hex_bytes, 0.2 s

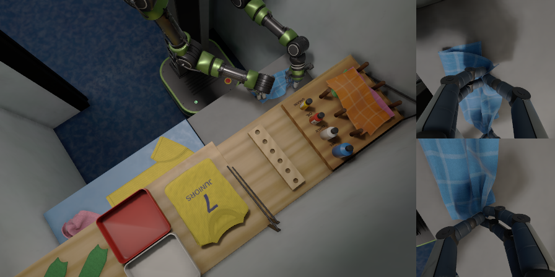R 249 1349 473, 20 97 -16, 42 -23 -88, 0, tips 0 -9 141, 12 4 143, -12 -5 144. L 415 1351 549, 3 100 -3, 26 -4 -96, 0, tips 0 3 142, 12 -7 145, -12 -9 144. Base. Camera 1376, 0 98 19, 100 0 0

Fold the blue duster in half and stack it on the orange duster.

81B84574870587B81CFFF8008008008008008008008008008247E27377A78307CBFFF800800800800800800800800800800800800
